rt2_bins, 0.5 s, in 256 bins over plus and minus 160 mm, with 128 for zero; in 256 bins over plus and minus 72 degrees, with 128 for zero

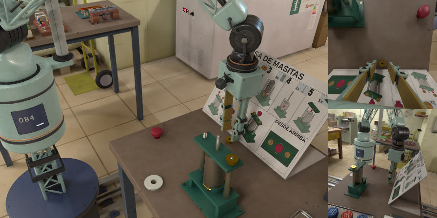R 700 571 57, 0 0 -100, -99 13 0, 48. Camera 1270 -22 703, -71 41 -58, 51 86 -1

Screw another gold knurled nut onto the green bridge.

0 128 128 112 128 127 128 186
